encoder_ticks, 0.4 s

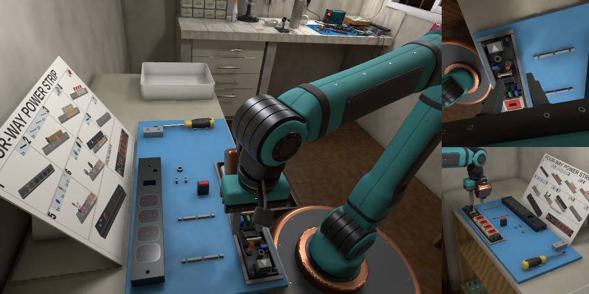R joints -23 -12 114 1 79 106, 487 185 84, -1 1 -100, 99 11 -1, 39. Camera 601 490 514, -12 -78 -61, -99 8 9
1785,1907,3340,2057,2945,3258,39

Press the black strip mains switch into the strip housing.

1940,1931,3319,2051,2939,3104,39
